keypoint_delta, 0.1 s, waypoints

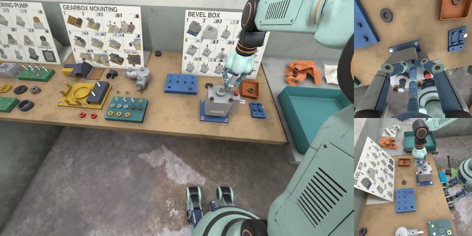R 217 417 422, 0 100 0, 64 0 -77, 7, tips 0 -11 147, 10 6 146, -10 6 147. Camera 560, 0 85 53, 100 0 0

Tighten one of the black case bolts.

R500500500505500494496499505t500510495i488494493m511491493
